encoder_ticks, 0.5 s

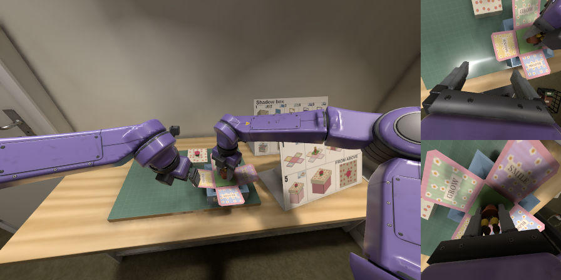R joints 135 34 51 106 98 87 79, 473 -142 100, 0 0 -100, -77 -64 0, 34. L joints 133 32 74 116 86 82 29, 429 17 177, 32 -17 -93, -49 -87 0, 94. Torso joints 608. Base. Camera 135 -17 538, 78 -16 -60, -20 -98 0
3587,2434,2626,3251,3166,3038,2941,34,3562,2407,2894,3373,3027,2980,2377,94,608,0,0,2048

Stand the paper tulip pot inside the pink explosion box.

3532,2433,2609,3268,3139,2967,2990,32,3459,2241,2862,3032,3006,2931,2269,94,608,0,0,2048
